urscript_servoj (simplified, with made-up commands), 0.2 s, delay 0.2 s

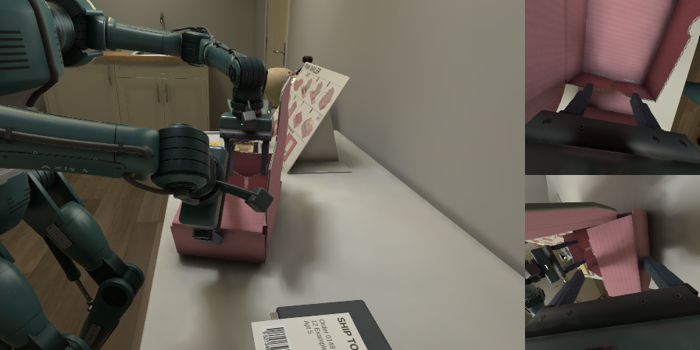R joints 81 46 -97 79 136 -55 11, 527 -135 906, 1 76 -65, 1 -65 -76, 105. L joints 82 23 -91 79 83 -85 -33, 524 95 882, 1 0 -100, -100 -1 -1, 67. Torso joints 382. Base. Camera 667 -641 1179, -13 91 -39, 99 16 3
right: servoj([1.4087, 0.8035, -1.6934, 1.3829, 2.3762, -0.9528, 0.1957])
right: rq_move(11)
left: servoj([1.4379, 0.4009, -1.5863, 1.3732, 1.4569, -1.4796, -0.5804])
left: rq_move(99)
set_torso([0.382])
set_base([0.000, 0.000, 0.0000])

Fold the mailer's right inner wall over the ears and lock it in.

right: servoj([1.3848, 0.7867, -1.6874, 1.3603, 2.3749, -0.9491, 0.1818])
right: rq_move(75)
left: servoj([1.4234, 0.3929, -1.5927, 1.3504, 1.4573, -1.4707, -0.5965])
left: rq_move(98)
set_base([0.000, 0.000, 0.0005])
